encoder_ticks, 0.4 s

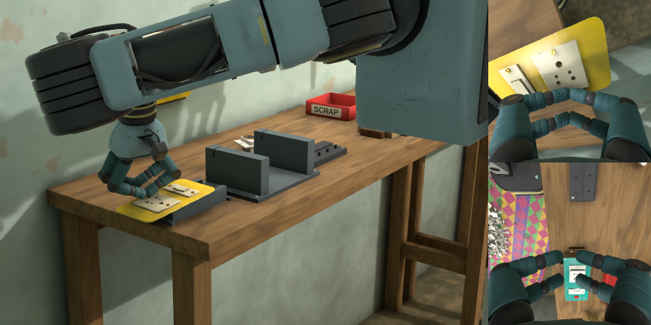R joints 104 91 -104 108 -90 89 -164, 393 -432 144, 0 0 -100, 100 0 0, 14, tips 19 -15 109, 19 15 109, -19 15 109, -19 -15 110. L joints 69 40 -84 99 -110 77 128, 486 140 27, 10 -11 -99, 37 93 -6, 0, tips 19 6 109, 19 -6 109, -19 -5 108, -19 5 108. Torso joints 672. Base. Camera -313 898 434, 59 -75 -31, -79 -62 0
3228,3088,861,3276,1026,3062,187,14,19,-15,109,19,15,109,-19,15,109,-19,-15,110,2833,2503,1090,3177,801,2929,3502,0,19,6,109,19,-6,109,-19,-5,108,-19,5,108,672,0,0,2048

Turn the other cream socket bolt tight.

3227,3089,861,3275,1026,3061,186,13,19,-15,109,19,15,109,-19,16,109,-19,-15,110,2841,2507,1079,3178,841,2903,3171,0,19,-6,99,19,11,93,-19,11,94,-19,-11,93,672,0,0,2048
